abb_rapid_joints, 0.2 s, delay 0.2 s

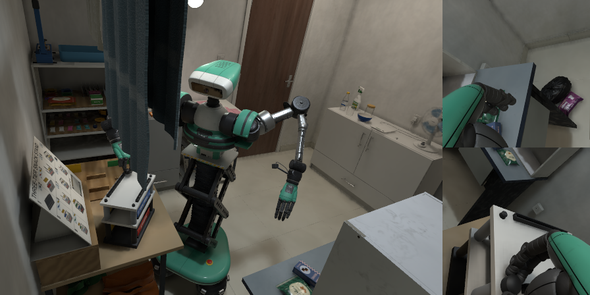R joints 79 76 -74 113 112 -63 -49, 424 -221 240, 8 0 -100, 19 98 1, 17, tips 16 31 125, 24 63 125, 6 63 125, -10 43 58, -22 41 52. L joints 61 147 -99 135 113 -20 -32, 172 482 151, -5 0 -100, -100 -1 5, 96, tips 15 12 123, 21 -106 124, 4 -106 125, -13 -107 122, -28 -104 102. Torso joints 313. Base. Camera 1298 556 1014, -83 -31 -47, -41 90 13
T_ROB_R: MoveAbsJ [78.8,76.2,-74.0,113.3,112.0,-63.3,-49.2], vmax, fine, tool0;
T_ROB_R: g_MoveTo 16.8;
T_ROB_R: Set_thumb [15.6,31.1,124.5];
T_ROB_R: Set_index [23.7,62.9,124.9];
T_ROB_R: Set_middle [5.9,62.9,125.2];
T_ROB_R: Set_ring [-9.7,42.7,57.7];
T_ROB_R: Set_little [-21.9,41.3,52.5];
T_ROB_L: MoveAbsJ [61.2,146.6,-99.4,135.4,113.1,-19.7,-32.0], vmax, fine, tool0;
T_ROB_L: g_MoveTo 96.0;
T_ROB_L: Set_thumb [15.1,12.0,123.1];
T_ROB_L: Set_index [21.1,-105.7,124.2];
T_ROB_L: Set_middle [4.0,-106.2,125.3];
T_ROB_L: Set_ring [-12.5,-106.9,121.6];
T_ROB_L: Set_little [-28.1,-104.4,102.2];
Set_torso [313.3];
Set_base [0.0,0.0,0.0];

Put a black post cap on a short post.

T_ROB_R: g_MoveTo 15.7;
T_ROB_R: Set_thumb [15.6,31.0,124.5];
T_ROB_R: Set_index [23.7,63.0,125.0];
T_ROB_R: Set_ring [-9.7,42.8,57.5];
T_ROB_R: Set_little [-21.6,41.3,52.5];
Set_base [0.0,0.1,0.0];
